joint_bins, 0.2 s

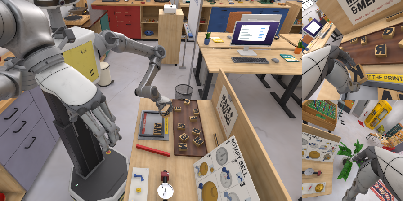R joints 80 75 -32 94 -100 99 -146, 596 -314 1484, 0 0 -100, 100 0 0, 104, tips 9 -10 133, 25 112 135, 7 113 135, -11 113 131. L joints 32 63 -80 129 19 -103 143, 441 347 942, 0 1 -100, -47 -88 -1, 46, tips 13 -19 134, 26 -81 135, 7 -81 135, -11 -47 60. Torso joints 913. Base. Camera 852 -476 1776, -42 66 -62, 84 54 0

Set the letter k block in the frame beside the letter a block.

128 128 128 128 128 128 128 255 128 128 128 128 128 128 128 128 128 128 128 128 128 135 108 137 94 152 100 77 128 128 128 128 128 128 128 128 128 128 128 128 128 128 128 128
